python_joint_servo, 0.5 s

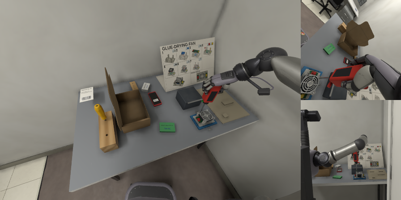R joints 147 62 35 89 -34 -69 -80, 487 -254 228, 18 -2 -98, 9 100 -1, 36, tips 8 12 104, 18 60 105, 3 62 105, -10 64 102. Torso joints 718. Base. Head 2 50. Camera 127 1 587, 65 3 -76, 4 -100 0
arm.servo_j([2.560, 1.080, 0.611, 1.561, -0.589, -1.198, -1.396])
arm.gripper.move(0.036)
arm.move_thumb(0.008, 0.012, 0.104)
arm.move_index(0.018, 0.060, 0.105)
arm.move_middle(0.003, 0.062, 0.105)
arm.move_ring(-0.010, 0.064, 0.102)
torso.move(0.718)
base.move(0.000, 0.000, 0.000)
head.move(0.041, 0.865)

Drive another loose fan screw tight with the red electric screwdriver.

arm.servo_j([2.563, 1.083, 0.611, 1.563, -0.590, -1.197, -1.395])
arm.gripper.move(0.021)
arm.move_thumb(0.019, 0.044, 0.096)
arm.move_index(0.017, 0.050, 0.103)
arm.move_middle(0.003, 0.054, 0.103)
arm.move_ring(-0.010, 0.058, 0.099)
base.move(0.000, 0.000, -0.001)
